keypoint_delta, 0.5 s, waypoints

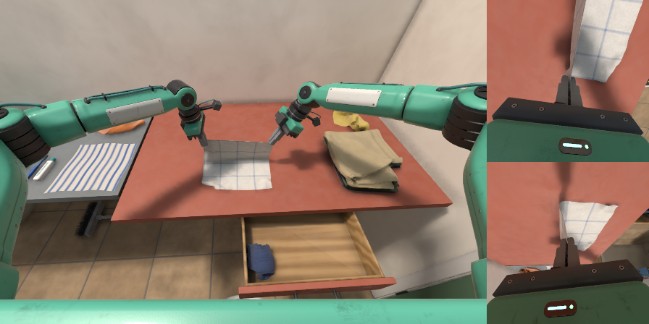R 110 499 552, -51 85 -8, 25 6 -97, 2. L -147 502 547, 17 98 9, 2 8 -100, 2. Base. Head 0 48. Camera 1444, 0 75 66, 100 0 0

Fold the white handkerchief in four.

R502511453498496538500505530 L501515450499495550499489540 B500500500 E500500
